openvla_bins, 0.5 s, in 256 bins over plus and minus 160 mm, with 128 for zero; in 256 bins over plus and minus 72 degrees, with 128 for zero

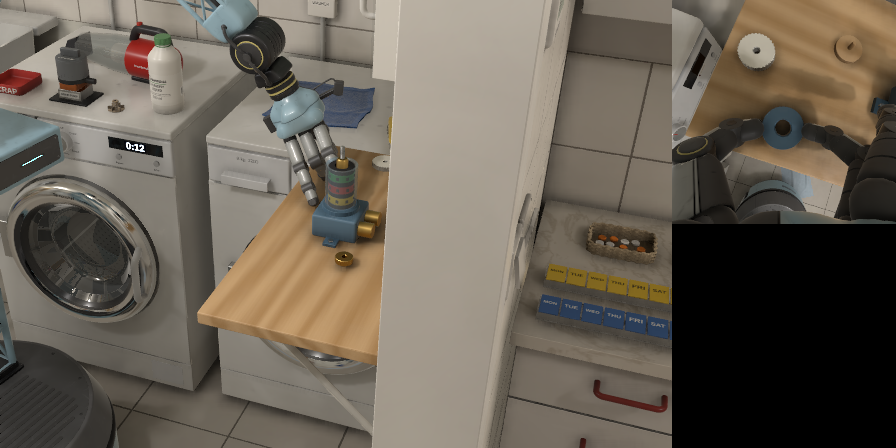R -8 -107 1701, 48 78 40, -3 47 -88, 46, tips 0 -38 161, 30 120 161, 0 32 160, -30 120 161. Base. Camera 1799, 2 -85 -53

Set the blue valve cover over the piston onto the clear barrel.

128 122 124 128 128 128 51 128 130 126 128 118 135 128 124 127 128 121 133 128 128 128
